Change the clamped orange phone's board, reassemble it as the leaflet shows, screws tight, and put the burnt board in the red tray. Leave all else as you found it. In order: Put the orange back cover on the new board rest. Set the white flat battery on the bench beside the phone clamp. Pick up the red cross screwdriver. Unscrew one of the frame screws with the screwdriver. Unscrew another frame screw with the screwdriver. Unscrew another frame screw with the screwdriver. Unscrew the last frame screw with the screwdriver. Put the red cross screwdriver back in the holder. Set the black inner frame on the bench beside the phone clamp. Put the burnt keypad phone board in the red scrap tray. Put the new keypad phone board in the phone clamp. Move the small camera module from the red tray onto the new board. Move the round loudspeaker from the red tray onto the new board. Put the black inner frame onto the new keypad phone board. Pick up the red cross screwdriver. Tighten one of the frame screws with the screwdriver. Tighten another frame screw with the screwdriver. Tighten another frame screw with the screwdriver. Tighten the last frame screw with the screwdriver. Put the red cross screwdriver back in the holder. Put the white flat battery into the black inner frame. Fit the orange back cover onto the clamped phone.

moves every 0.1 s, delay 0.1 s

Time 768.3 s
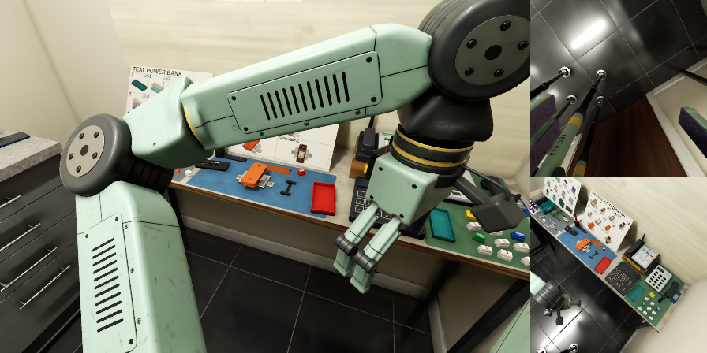C535 R536568308500600500583500556120e453541321 E465536

hold
B502501498
B506505492
B512510485
B518515476
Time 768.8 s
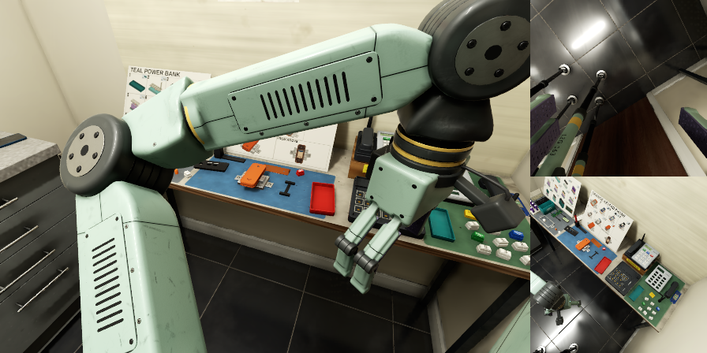C535 R536568308500600500583500556120e453541321 E465536

B525519469
B531523461
B536526455
B540529449
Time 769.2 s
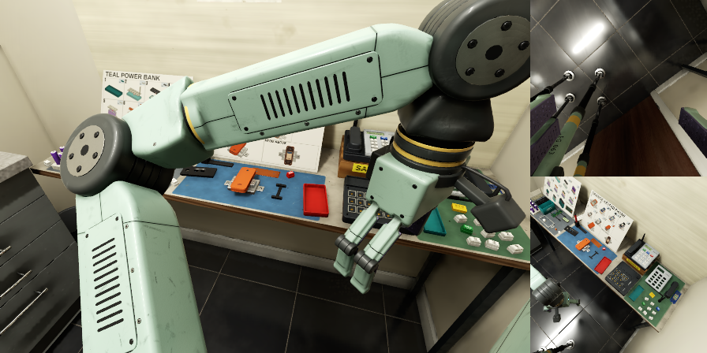C535 R536568308500600500583500556120e453541321 E465536

B545533443
B549535440
B552537436
B556540431
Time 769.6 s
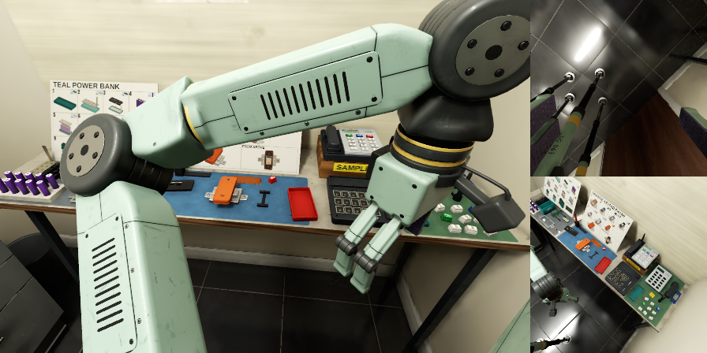C535 R536568308500600500583500556120e454541319 E465536

B557540429
B557540429
B559541427
B557541429
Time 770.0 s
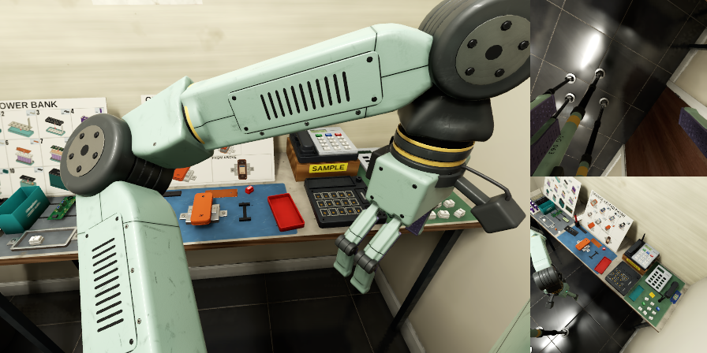C535 R536568308500600500583500556120e454541318 E465536

B558541428
B557540430
B554538434
B549535439
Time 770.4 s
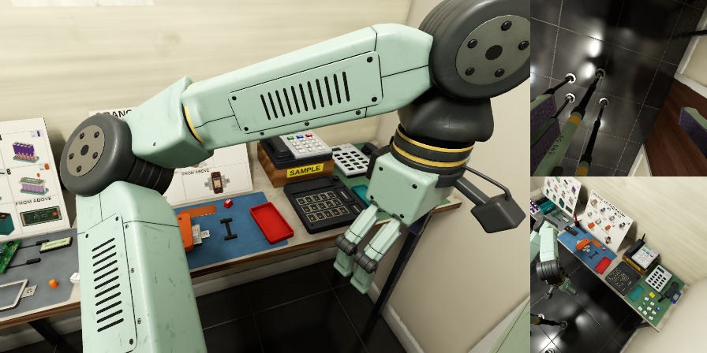C535 R536568308500600500583500556120e454541321 E465536

B544532444
B541530447
B536527455
B531523461
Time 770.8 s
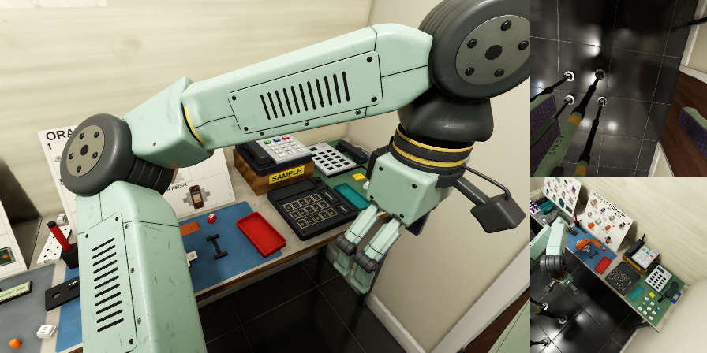C535 R536568308500600500583500556120e453541321 E465536

B525519469
B518514476
B513510483
B506505491
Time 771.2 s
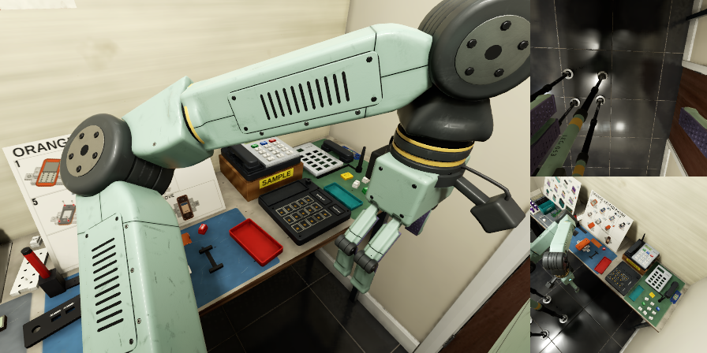C535 R536568308500600500583500556120e453541321 E465536

hold
hold
hold
hold
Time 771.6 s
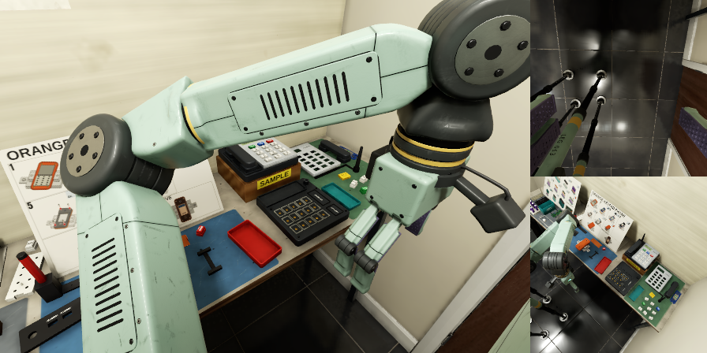C535 R536568308500600500583500556120e453541321 E465536

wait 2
E503501
E521505
E551513
E585521
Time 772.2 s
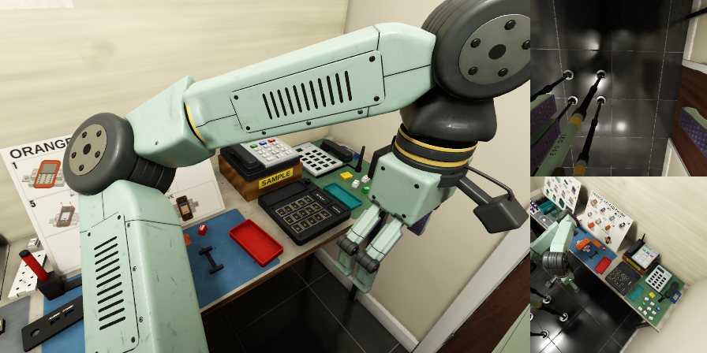C536 R539568306500600500585500553120e457541323 E468536

E609528
E616530
E603526
E573518
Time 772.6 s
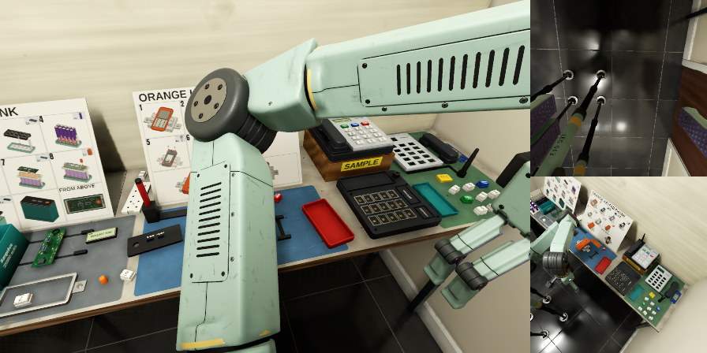C542 R566566283500600500599500512120e499539332 E493543

hold
hold
hold
hold
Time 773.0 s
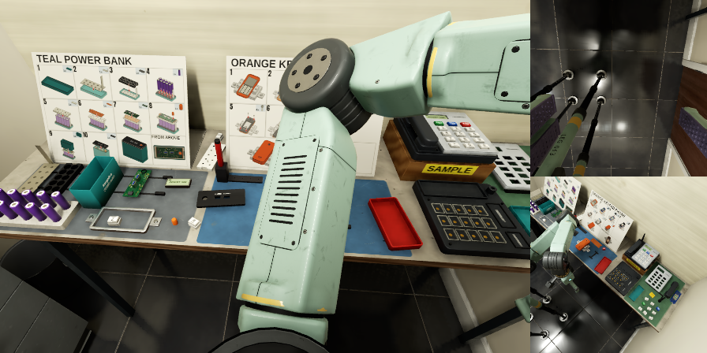C545 R574565269500600500600500493120e517538330 E504545

hold
hold
R499500501500500500460
R495502507500500500460
R489505516500500500460
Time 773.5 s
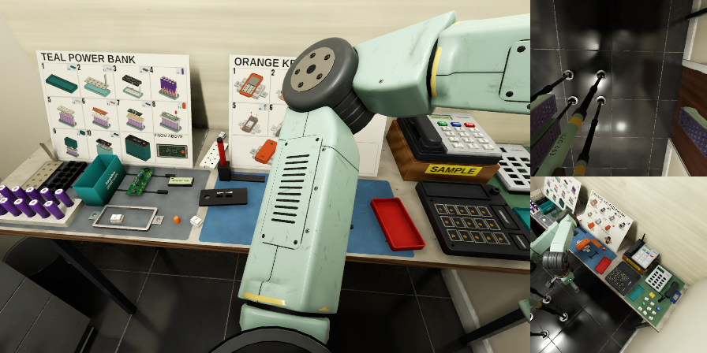C545 R574565270500600500600500492114e517539331 E504545

R480510530500500500460e460508510
R472513542500500500463e438505509
R467515550e427504504
R466515551e427506498
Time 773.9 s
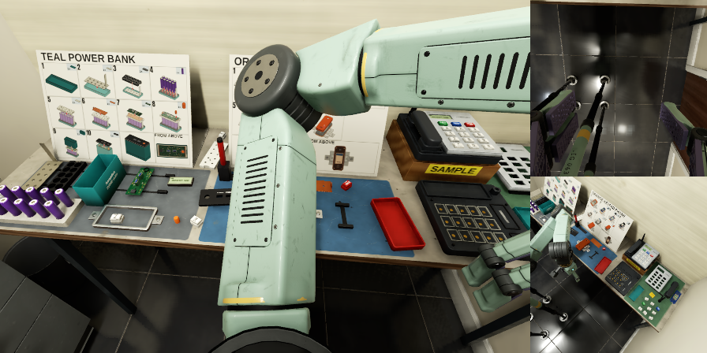C545 R565569283500600500600500492084e502541334 E504545

R465516552e429507492
R465515551e436507487
R466516551e440504482
R466516552e446504479
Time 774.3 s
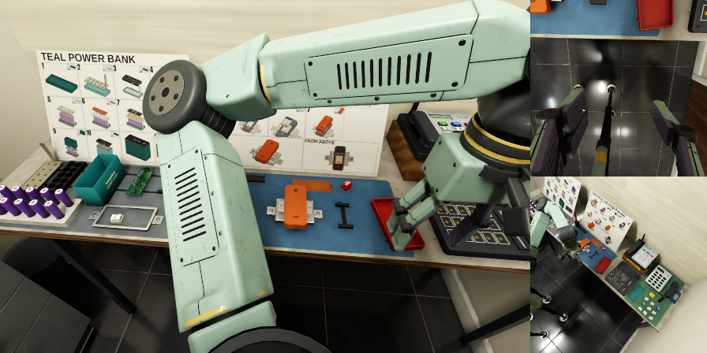C545 R551576305500600499600499492070e473545332 E504545

R467515550e453500476
R467516549e461505479
R468518547e468505481
R469522547e472507483
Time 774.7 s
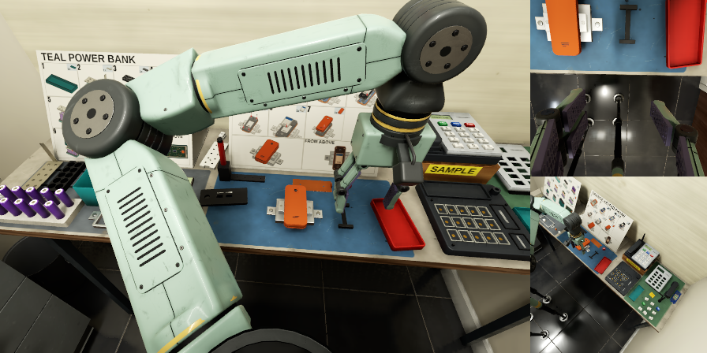C545 R535584328500600499600500492070e449548322 E504545

R471526545e478512488
R474528541e483508489
R476530538e486503489
R477529536e488507492
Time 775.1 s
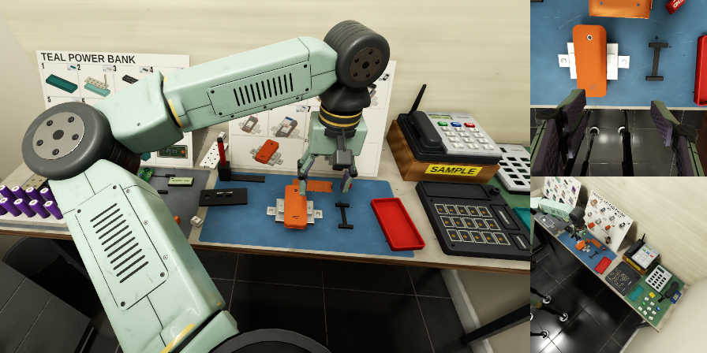C545 R525594344500600499600500492070e442551317 E504545

R482529528
R489527518
R496520508
R500512502
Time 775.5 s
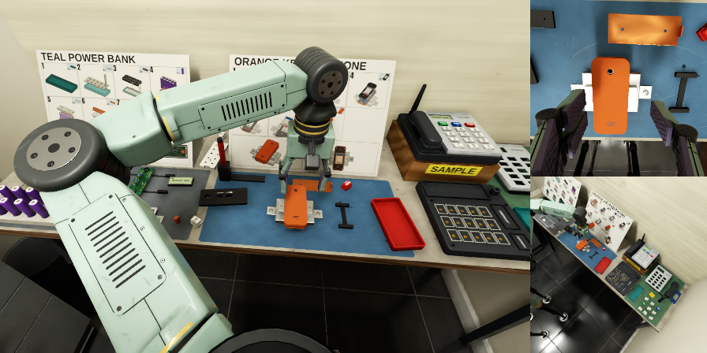C545 R518606354500600499600500492070e437557316 E504545

R501505500
hold
hold
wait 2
R498504497500500500494
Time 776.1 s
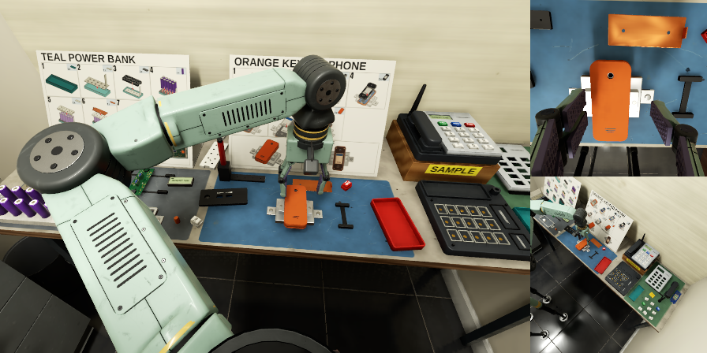C545 R519608354500600500600500492070e437557316 E504545

R495509494500501500500
R493514492
R493517493500501500500
R496516495
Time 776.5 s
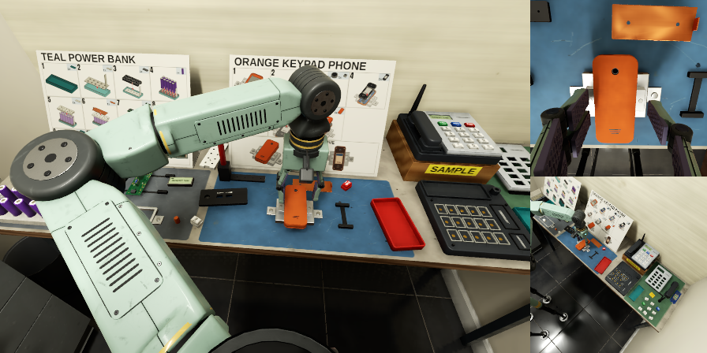C545 R516613351500600500600500491064e434560314 E504545

R498513498
R499508499
R500504500
hold
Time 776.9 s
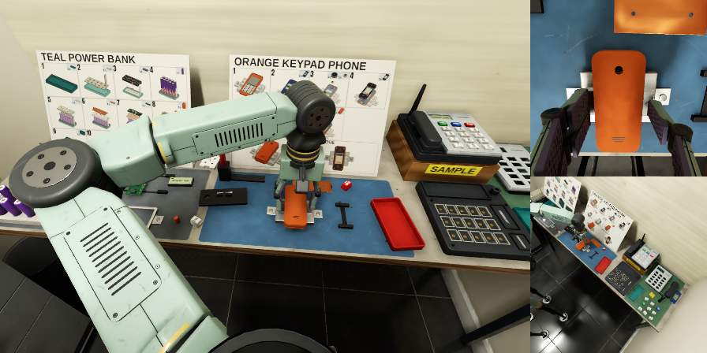C545 R515617351500600500600500491064e433562313 E504545

R500501500
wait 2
R500500500500500500460
R500500500500500500460
R500500500500500500460
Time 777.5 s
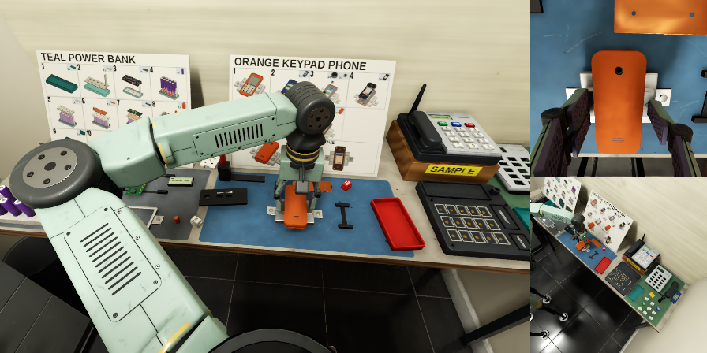C545 R515617351500600500600500491062e433562313 E504545

R500500500500500500460
R500500500500500500460
R500500500500500500490
R500500500500500500490
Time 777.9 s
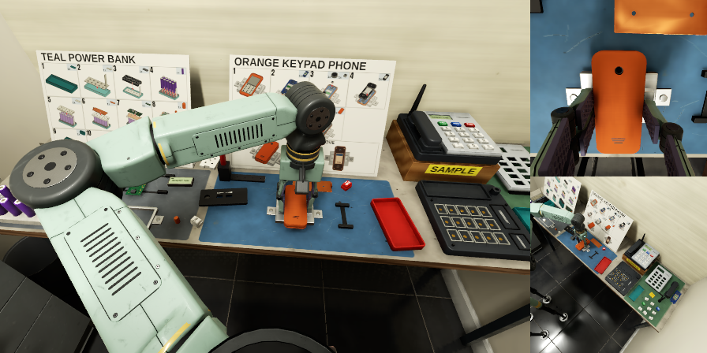C545 R515617351500600500600500491051e433562313 E504545

R500500500500500500490
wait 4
R501498500
R501496500
R500491500
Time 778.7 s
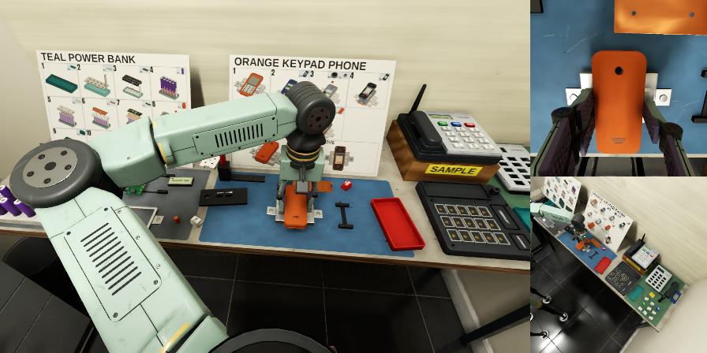C545 R516617351500600500600500491051e433562313 E504545

R502487500
R509483500
R519481500
R534485501
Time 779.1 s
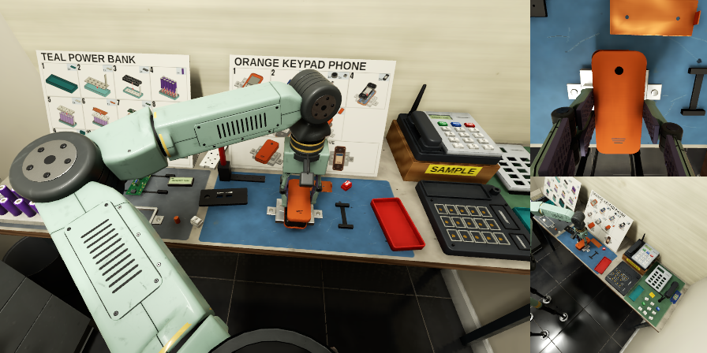C545 R519610351500600500600500491051e436558316 E504545

R547493500
R553502500
R550509500
R537516500
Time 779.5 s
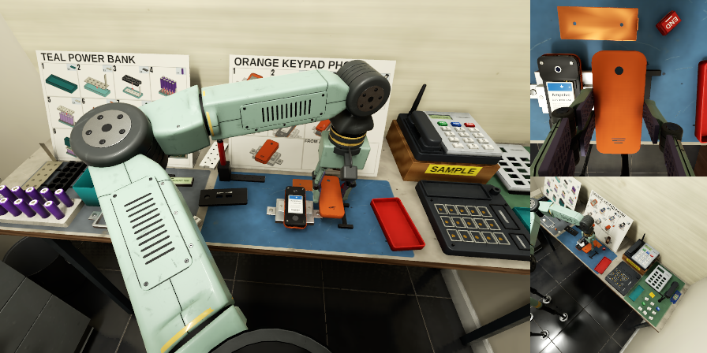C545 R537609351499600500600501491051e449555324 E504545

R524522500
R510526500
R503526500
R500521500
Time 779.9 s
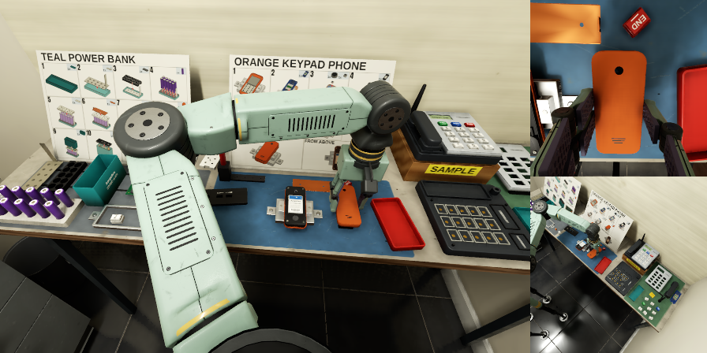C545 R546619350500600500600500491051e458559331 E504545

R500514500
R500508500
R500504500
hold
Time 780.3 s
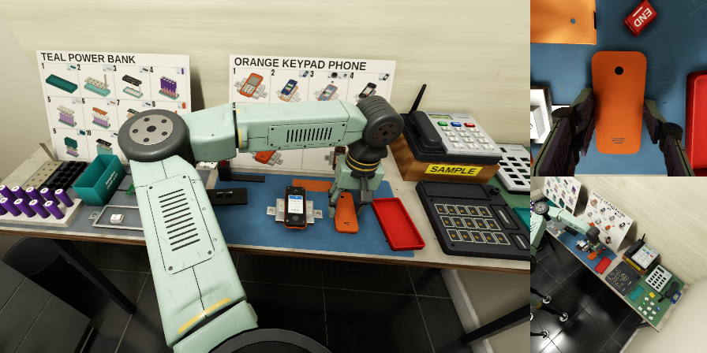C545 R546624351500600500600500491051e457562331 E504545

hold
R500501500500500500510
R500501500500500500509
hold
hold
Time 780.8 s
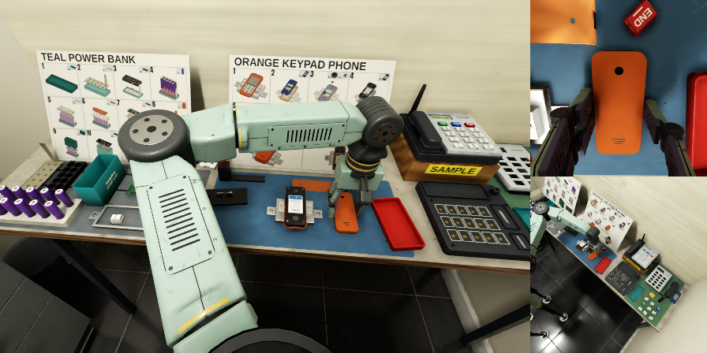C545 R546624351500600500600500491056e457562331 E504545

hold
hold
R499495500
R499489500
R500480500
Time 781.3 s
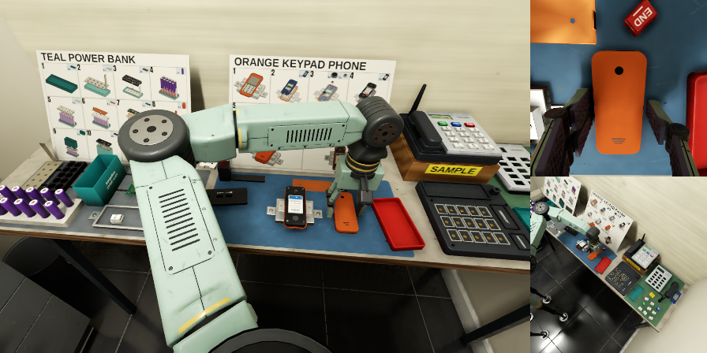C545 R546623350500600500600500491060e457561331 E504545

R499473500500500500483
R491471499497500501500
R482473500495500503500
R470480499491500504500
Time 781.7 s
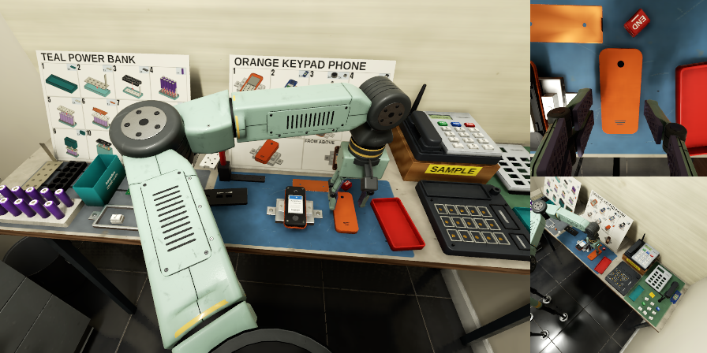C545 R544613350500600499600500491053e457557330 E504545

R462488498488499505500
R455495499487499506500e483499489
R454499499486500506500e484488486
R460505498488500506500e487489488
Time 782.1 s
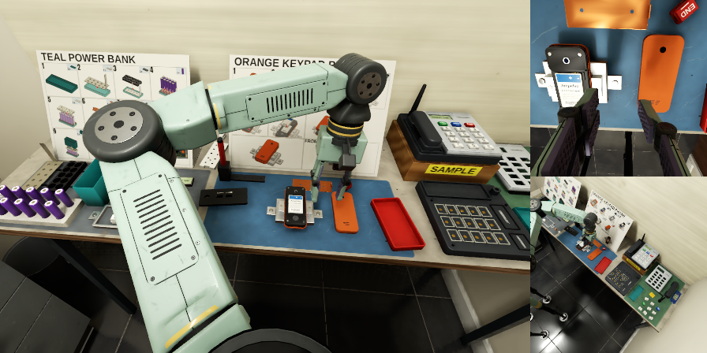C545 R527607350492598482599506491043e449554324 E504545

R470510498491499504500e491498493
R482512499494499503500
R492509500
R498505500
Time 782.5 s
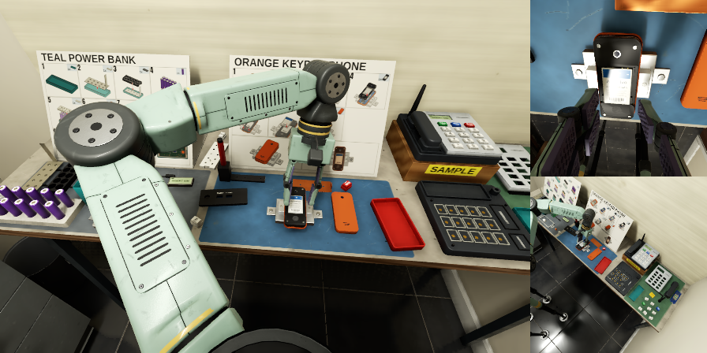C545 R516611349488595471599510491043e446554322 E504545

R500502500
hold
hold
hold
R500501500
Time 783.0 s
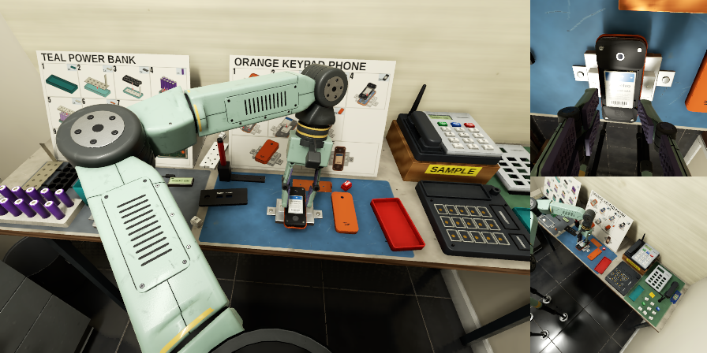C545 R516612350487595470599511491043e446555322 E504545

R500502500
R500504500
R500505500
R500506500
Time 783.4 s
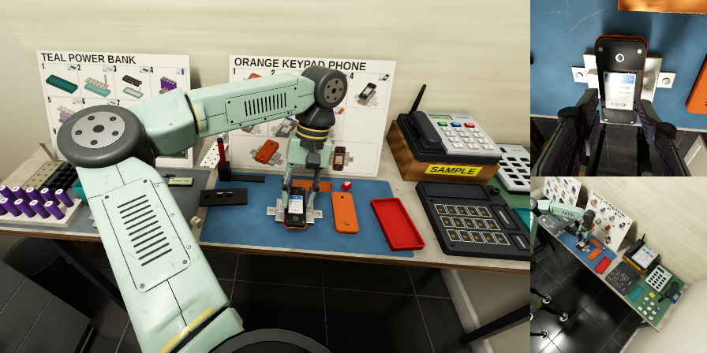C545 R516613350487595470599510491043e446555322 E504545

R500505500
R500504500
R500504500
R500503500
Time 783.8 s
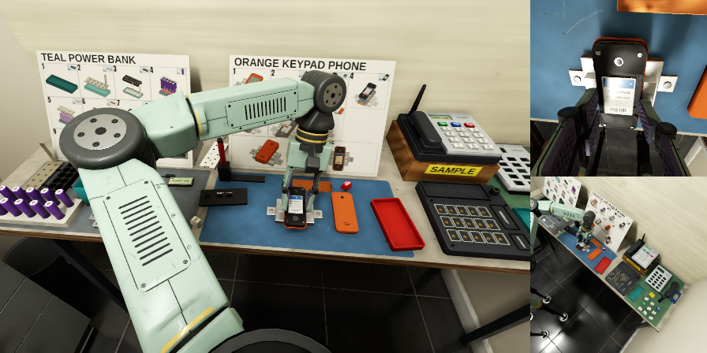C545 R516615350487595470599511491043e446556322 E504545

R500502500
R500500500
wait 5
R500500500500500500481
hold
hold
